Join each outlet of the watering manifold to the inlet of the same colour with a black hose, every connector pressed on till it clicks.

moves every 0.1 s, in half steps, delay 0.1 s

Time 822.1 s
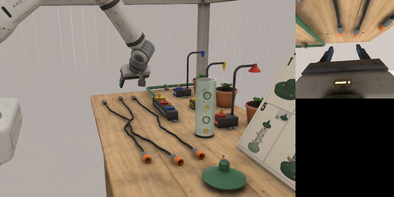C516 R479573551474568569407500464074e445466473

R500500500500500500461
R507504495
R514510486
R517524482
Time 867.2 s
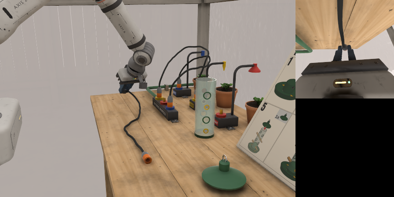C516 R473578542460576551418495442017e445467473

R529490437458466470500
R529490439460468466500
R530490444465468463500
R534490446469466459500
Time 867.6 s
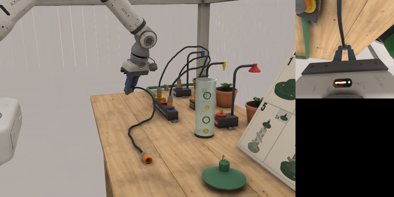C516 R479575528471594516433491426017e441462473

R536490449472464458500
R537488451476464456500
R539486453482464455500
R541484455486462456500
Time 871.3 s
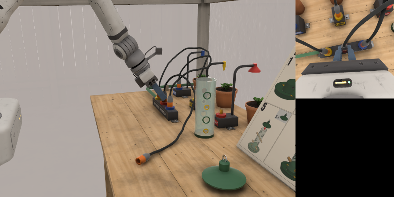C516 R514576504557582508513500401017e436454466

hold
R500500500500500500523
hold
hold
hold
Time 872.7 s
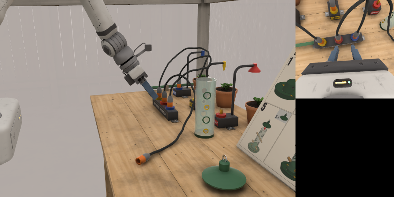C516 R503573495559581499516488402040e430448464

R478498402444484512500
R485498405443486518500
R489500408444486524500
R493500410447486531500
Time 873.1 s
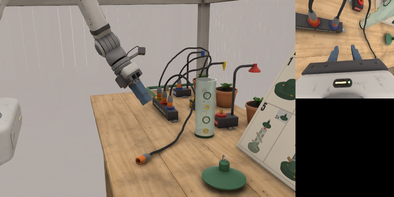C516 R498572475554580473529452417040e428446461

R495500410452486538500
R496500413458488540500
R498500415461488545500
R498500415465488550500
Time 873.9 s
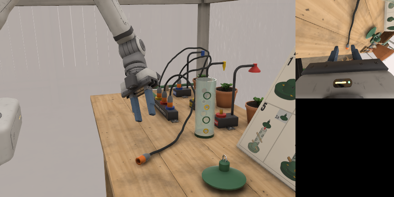C516 R497572435511574434581455463040e444453451

R503504409492490557500
R499510409496492556500
R493520424500494544500
R488530446502494529500
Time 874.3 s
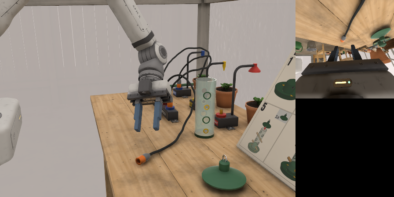C516 R497573417487570430595487470040e452458444

R490522470500496512500
hold
R500500500500500500500
hold
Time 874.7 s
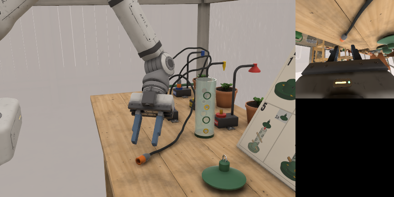C516 R495578410480568430596500472040e456461440

hold
R497510495
R495522493
R495532491
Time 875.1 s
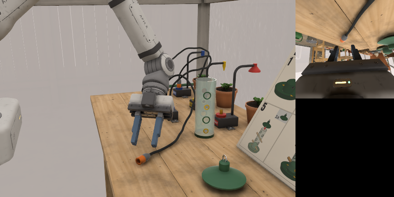C516 R495580409480568430596500472040e457463440

R497536492
R497532493
R499524496
R500514498
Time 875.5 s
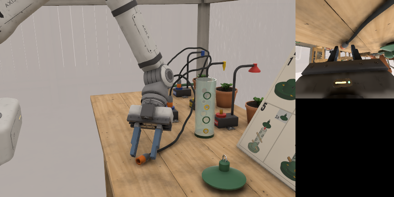C516 R495586408480568430596500472040e460466440

R500504500
hold
hold
R500500500500500500460
hold
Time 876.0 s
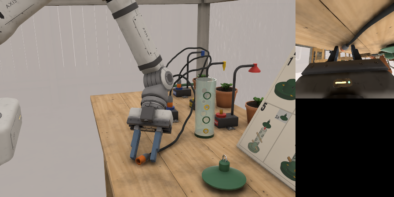C516 R495587407480568430596500472040e461467440

hold
hold
hold
hold
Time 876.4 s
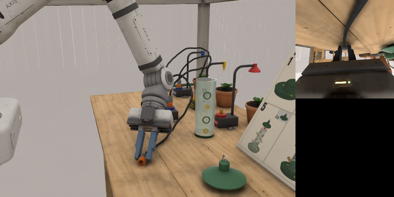C516 R495587407480568430596500472017e461467440

R500498500
R493482507
R486464516
R472454538
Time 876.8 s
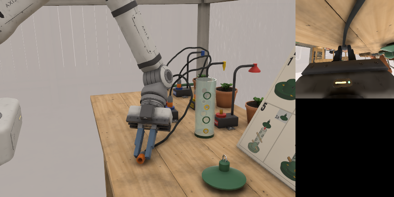C516 R493584409480568430596500472017e458464440

R460454565
R459454587498508488500
R464456598496516473500
R473454601495522461500
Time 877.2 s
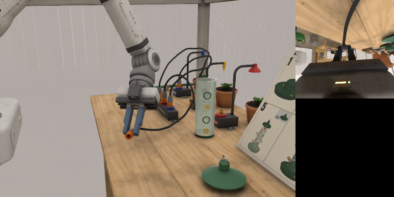C516 R486575424482569430595493469017e451458447

R483452603497526453500
R492450598499530449500
R501450593501530450500
R512448587503530450500
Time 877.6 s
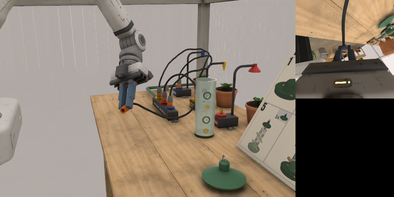C516 R482564445493572431579461452017e438450456

R521448582503530450500
R530448575505530450500
R539448570507530450500
R548446563509530451500
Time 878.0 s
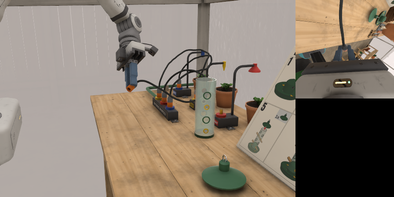C516 R487553463506575434547439436017e430447461

R557448557511530453500
R566452550513530453500
R575456543513530451500
R582460532515530452500
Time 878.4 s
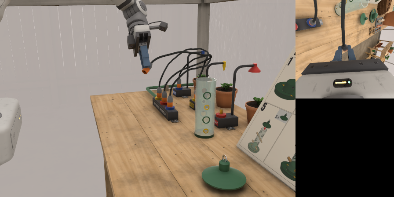C516 R500542475518576438507436424017e429447463

R590466523517530454500
R595476515518530456500
R600486508521530454500
R603498499523530455500
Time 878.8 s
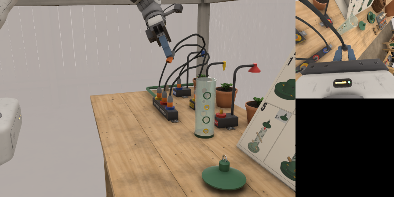C516 R522535480531576443464454419017e436452464

R605512489524528457500
R602534480526528457500
R597554473526528459500
R577574467523524465500
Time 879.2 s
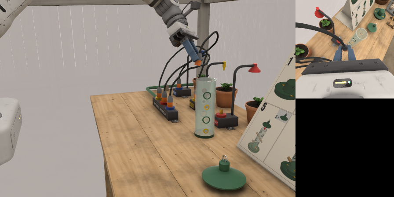C516 R542540478541575449439481423017e444458463

R556594461518518474500
R540598461510510485500
R531592464505502495500
R522574473
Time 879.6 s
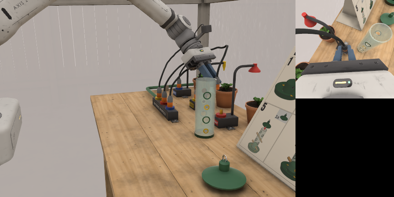C516 R554559470547574451428500430017e454468462

R515554482
R507528491
R503510496
hold
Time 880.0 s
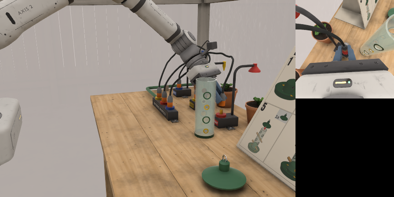C516 R557569467547574452429500430017e459475461

hold
hold
hold
hold
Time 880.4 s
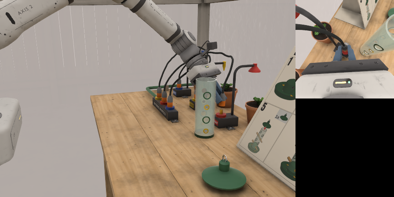C516 R557569466547574452429500430017e459475461

hold
hold
R498506502
R496514501
R498518502
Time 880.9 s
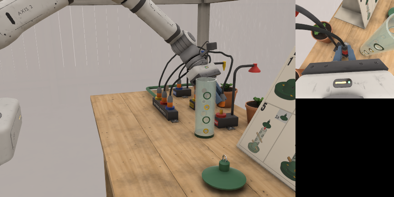C516 R557570467547574452429500430017e459475461

R500520500
R500522500
R500524500
R498528500
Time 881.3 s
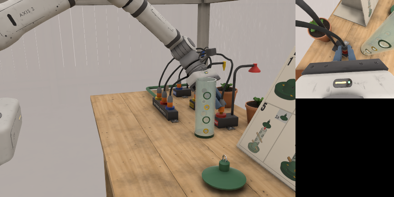C516 R557574467548574452429500430017e460478462

R498536500
R498542502
R498550500
R498552500
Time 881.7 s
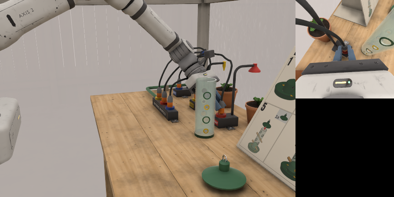C516 R557575467550571451429501430017e461480463

hold
R498530502
R498518502
R498506502
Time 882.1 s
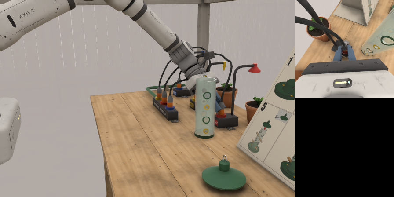C516 R557576467549572451429501430017e461480463

R498496502
hold
R498494502
hold
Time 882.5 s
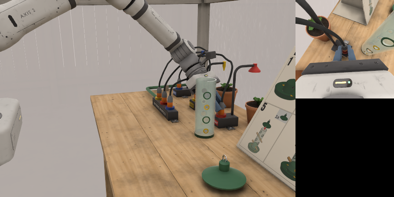C516 R557576467548574452429500430017e461479462

hold
R498498500500500500500
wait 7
R500498500500500500523
hold
hold
hold
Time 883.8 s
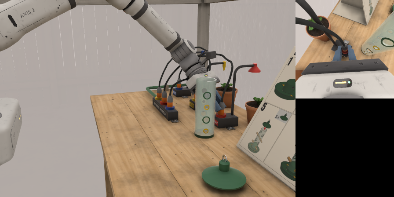C516 R557575467548574452429500430028e461479462

hold
R498502500
R495496503
R484480516
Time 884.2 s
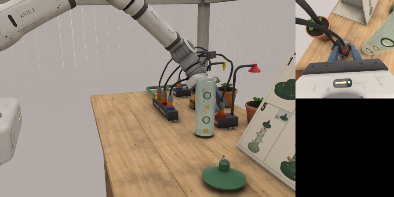C516 R557575467547574452429500430040e461479462

R468460528
R452440527
R443426520
R439416514
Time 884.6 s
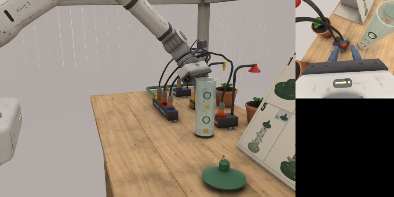C516 R547564472548574452429500430040e452468463

R438414507
R437416503
R435418501
R430420498
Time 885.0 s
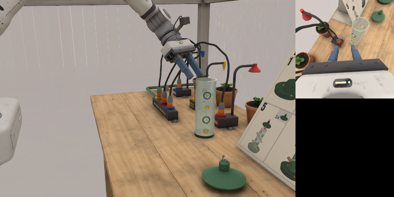C516 R533545473548574452429501430040e439452460

R426424494
R422430491
R417438488
R411450485
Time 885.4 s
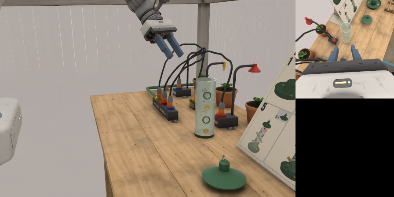C516 R519532471548574452429501429040e427443455

R413464484
R430480484
R449492489
R475498494
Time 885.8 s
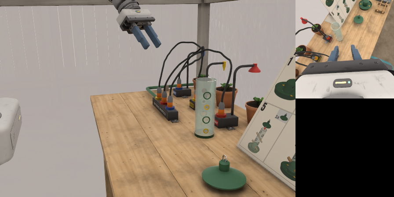C516 R501525468548574452429501430040e411433447

R492500497
hold
hold
hold
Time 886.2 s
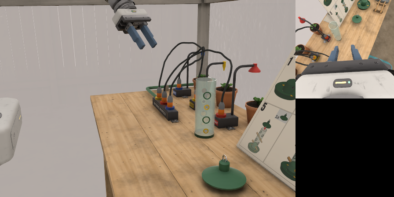C516 R500525467548574452429500430040e410433447

hold
hold
hold
hold
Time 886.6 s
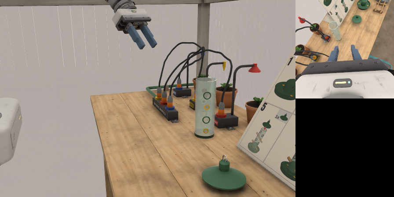C516 R500525467547574452429500430040e410433447

hold
hold
hold
hold
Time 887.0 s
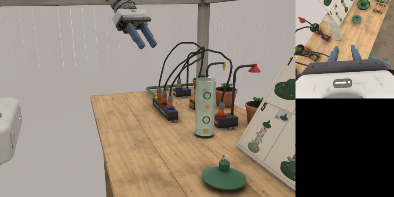C516 R500525467547574452429500430040e410433447

done
